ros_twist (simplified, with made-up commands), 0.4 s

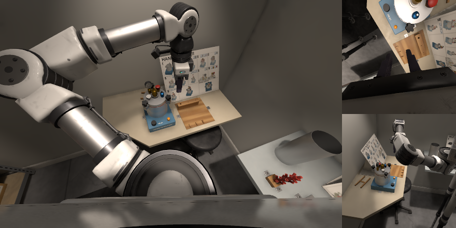R 619 -39 296, 0 1 -100, 100 7 0, 36. Base. Head -1 55. Camera 242 -1 625, 57 -1 -82, -2 -100 0

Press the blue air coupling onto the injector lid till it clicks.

finished: true
